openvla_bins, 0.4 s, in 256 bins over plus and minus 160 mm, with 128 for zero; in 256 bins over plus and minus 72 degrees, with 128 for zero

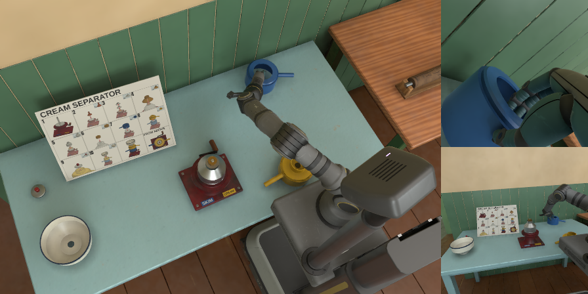R 146 -252 1736, 13 2 99, 38 -93 -3, 23, tips 12 21 105, 18 56 105, 3 57 105. Base. Camera 2266, 5 -42 -91

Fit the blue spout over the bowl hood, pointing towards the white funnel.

126 104 72 129 125 121 25 128 128 128 128 128 128 128 128 128 128 128 128
